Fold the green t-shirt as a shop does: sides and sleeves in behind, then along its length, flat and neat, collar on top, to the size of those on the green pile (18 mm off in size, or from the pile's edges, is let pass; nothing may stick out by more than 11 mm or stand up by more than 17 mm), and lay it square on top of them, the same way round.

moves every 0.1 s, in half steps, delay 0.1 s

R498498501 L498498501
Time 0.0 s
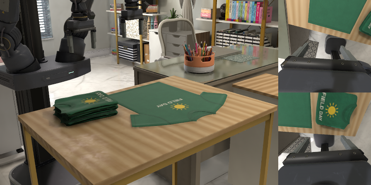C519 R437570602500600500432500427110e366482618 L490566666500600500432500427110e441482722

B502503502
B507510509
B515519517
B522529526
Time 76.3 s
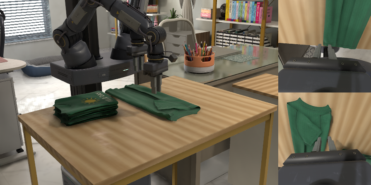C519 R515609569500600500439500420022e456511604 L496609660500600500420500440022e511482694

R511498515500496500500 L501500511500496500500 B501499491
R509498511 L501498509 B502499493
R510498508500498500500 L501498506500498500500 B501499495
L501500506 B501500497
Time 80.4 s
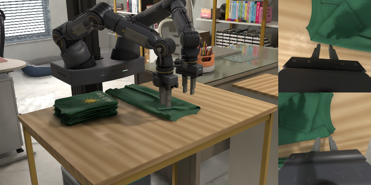C519 R524620555500600501555500416028e460534593 L552619585500600500432500573028e541529656

R502508499500488500500 L512516474500514500500
R503506501500492500500 L509510480500510500500
R500504500500494500500 L506508487499508498500
R498502501 L503504493
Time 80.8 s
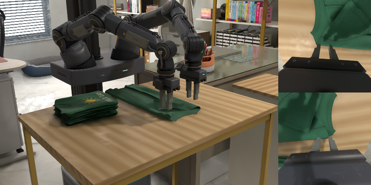C519 R524622555500600501561501421028e461536593 L554622580500600500438500579028e539536653

L500500500
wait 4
L498498501
hold
hold
hold
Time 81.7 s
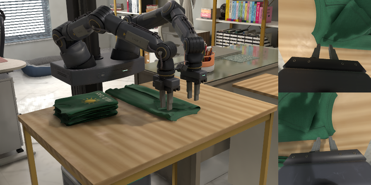C519 R524622555500600501561500421028e461536592 L555622580500600500439500579028e539536652

R499500503 L498500501
R500502504 L498502501
R504504507 L498504501
R505506509498498501500 L499506503
R504506507 L499506503
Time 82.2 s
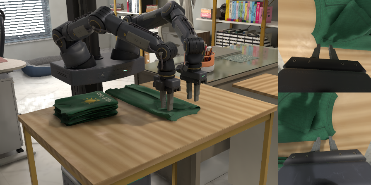C519 R525623555500600501561500421028e461536593 L555623580500600500439500579028e539537652

R504508507 L499508503499500503500
R503508505499500498500 L499510503
R500510504 L499510503
R498510501 L499508503
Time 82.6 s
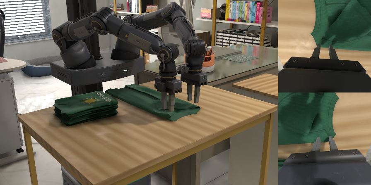C519 R526625556500600500562500421028e462537593 L555625580499600500439499579028e540538652

R496510500 L499508503
R495508499 L499508503
R495508499 L499508503
R495508499 L498506501
